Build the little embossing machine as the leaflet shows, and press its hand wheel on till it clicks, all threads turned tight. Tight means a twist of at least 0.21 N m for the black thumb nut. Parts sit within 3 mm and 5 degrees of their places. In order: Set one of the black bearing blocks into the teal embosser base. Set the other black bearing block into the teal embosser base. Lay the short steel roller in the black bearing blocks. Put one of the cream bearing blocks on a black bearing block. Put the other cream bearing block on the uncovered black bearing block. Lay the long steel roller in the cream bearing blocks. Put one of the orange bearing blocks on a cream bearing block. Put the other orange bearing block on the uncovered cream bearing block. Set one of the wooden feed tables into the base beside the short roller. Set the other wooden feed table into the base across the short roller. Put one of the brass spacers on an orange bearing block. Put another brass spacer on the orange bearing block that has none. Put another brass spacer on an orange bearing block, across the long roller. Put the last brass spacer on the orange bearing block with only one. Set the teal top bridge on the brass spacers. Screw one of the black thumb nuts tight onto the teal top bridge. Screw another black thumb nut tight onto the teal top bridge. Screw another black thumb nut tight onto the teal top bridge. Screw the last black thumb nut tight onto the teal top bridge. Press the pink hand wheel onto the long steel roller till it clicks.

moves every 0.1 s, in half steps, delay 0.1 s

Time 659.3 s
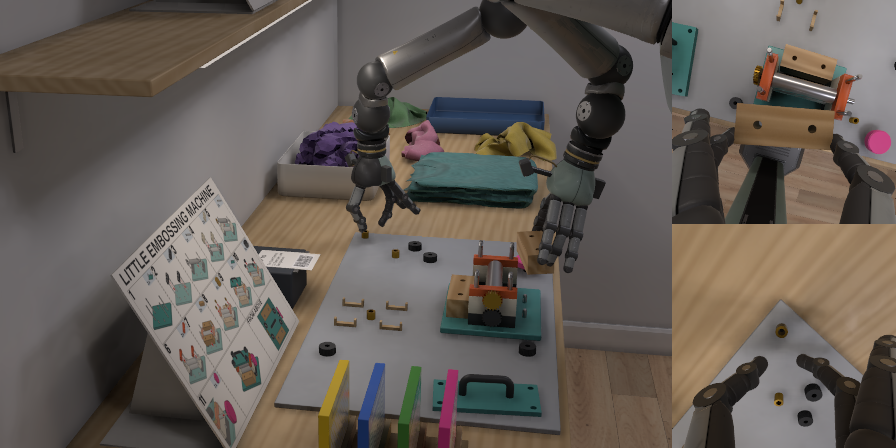C521 R520683725502600499583498555030t500473645i523600632m500520646r477599632e584573717 L589657626469595502503499600101t500560646i523413641m500441647r477414642e561541605

R499498513t500505499i500503498m500496499r500501499 L512540507501516504500e504546516
R501498506500502502500t500503500i500504496m500503501r500501499 L506526501500512502500e496540501
R502496500r500502498 L504518499500508502500
Ri500502498 L501512498500504502500
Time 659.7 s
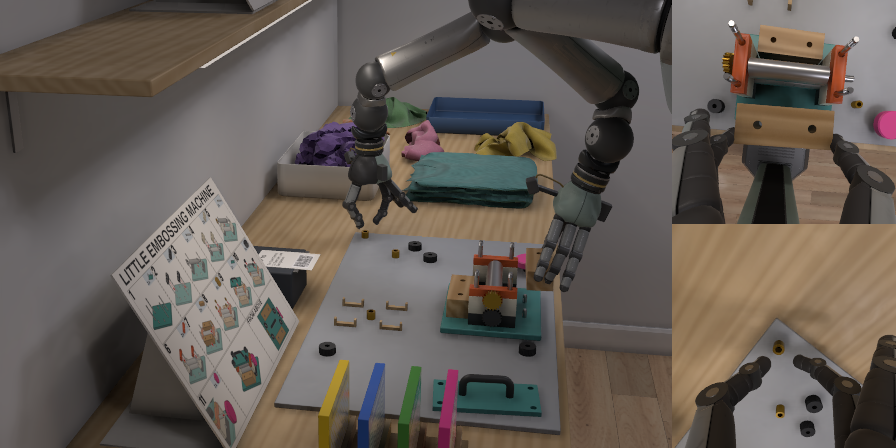C521 R519683729500600500585500552023t500476644i523601631m500518645r477601631e584574716 L591666629467594506517500599101t500560646i523413641m500441647r477414642e563552611

hold
R503498497
hold
hold
hold
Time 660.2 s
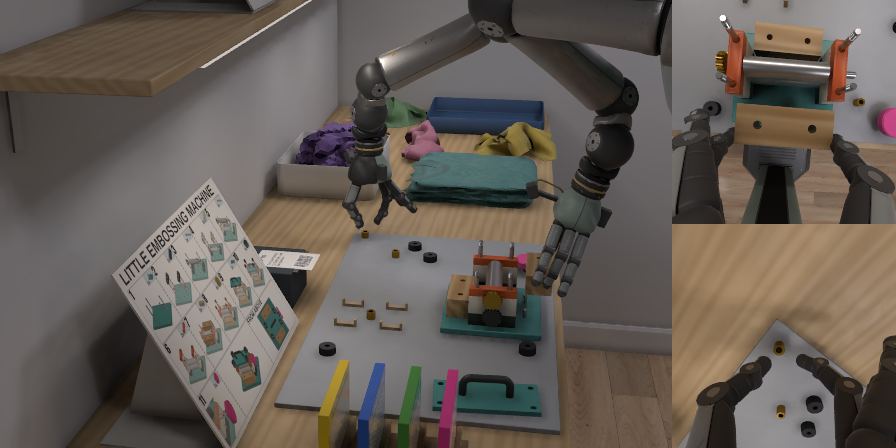C521 R519683729500600500586500552028t500476645i523603629m500522647r477601631e584574716 L591668629466594507519500598101t500560646i523413641m500441647r477414642e563553611

hold
hold
R505496495 L503500495
hold
hold
R503496497 L501498498
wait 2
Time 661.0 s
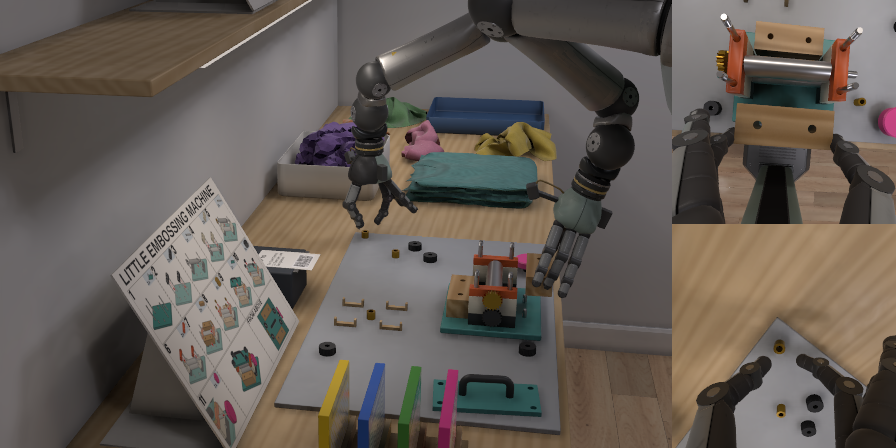C521 R519683728500600500585500552028t500476645i523603629m500522647r477601631e584574717 L591668629466594507519500598101t500560646i523413641m500441647r477414642e563553611

L498504499e489514486
L492514500e482526477
L486524501e480536470
L480528503503498503500e486536477
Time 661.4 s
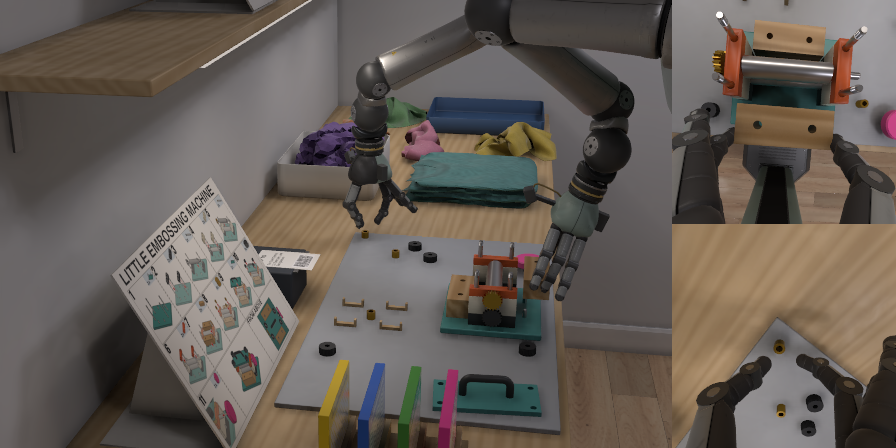C521 R519683728500600500585500552028t500476645i523603629m500522647r477601631e584574717 L590670629466594506519500598101t500560646i523413641m500441647r477414642e562556609

L484526502
L492518500
L500512498
hold
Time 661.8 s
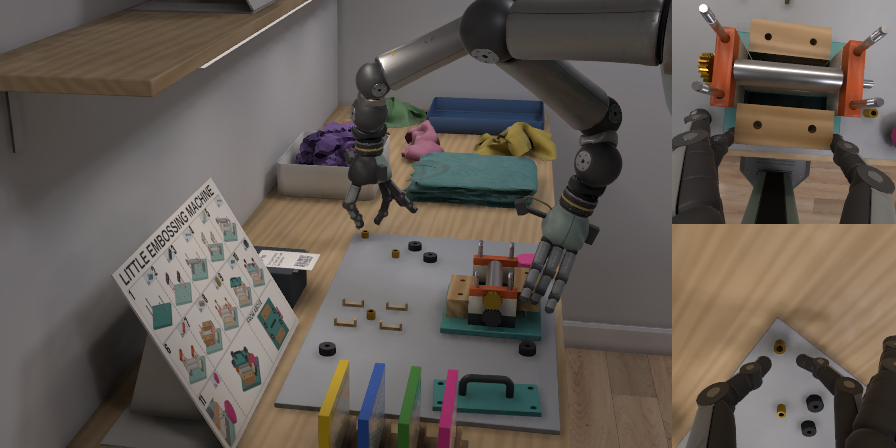C521 R519683728500600500585500552028t500476645i523603629m500522647r477601631e585574717 L586676629465593507518500598101t500560646i523413641m500441647r477414642e560562606

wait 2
L501498498
L501502498
L501506498
L503508497
